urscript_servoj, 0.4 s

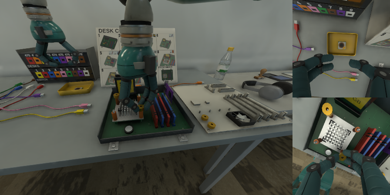R joints 89 37 -76 105 81 -86 144, 408 -25 72, 1 0 -100, 52 -85 0, 8, tips 0 -12 146, 12 12 146, -12 13 147. L joints 91 46 -70 52 -94 84 -62, 647 263 127, 9 1 -100, 6 -100 -1, 33, tips 0 26 130, 12 -24 131, -12 -25 131. Torso joints 467. Base. Head -8 33. Camera 196 -12 235, 83 -12 -54, -14 -99 0
servoj([1.5470, 0.6534, -1.3216, 1.8256, 1.4161, -1.4924, 2.5126]) # right
rq_move(240) # right
set_thumb([0.000, -0.012, 0.146]) # right
set_index([0.012, 0.012, 0.146]) # right
set_middle([-0.012, 0.013, 0.147]) # right
servoj([1.5928, 0.8051, -1.2236, 0.9050, -1.6400, 1.4711, -1.0752]) # left
rq_move(187) # left
set_thumb([0.000, 0.026, 0.130]) # left
set_index([0.012, -0.024, 0.131]) # left
set_middle([-0.012, -0.025, 0.131]) # left
set_torso([0.467])
set_base([0.000, 0.000, 0.0000])
set_head([-0.1412, 0.5748])

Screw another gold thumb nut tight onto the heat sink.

servoj([1.5348, 0.6539, -1.3068, 1.8259, 1.4086, -1.5041, 2.6041]) # right
rq_move(232) # right
set_thumb([0.000, -0.015, 0.146]) # right
set_index([0.012, 0.014, 0.146]) # right
set_middle([-0.012, 0.015, 0.147]) # right
servoj([1.5917, 0.8042, -1.2243, 0.9042, -1.6401, 1.4708, -1.0753]) # left
rq_move(188) # left
set_middle([-0.012, -0.024, 0.131]) # left
set_base([0.000, 0.000, -0.0001])
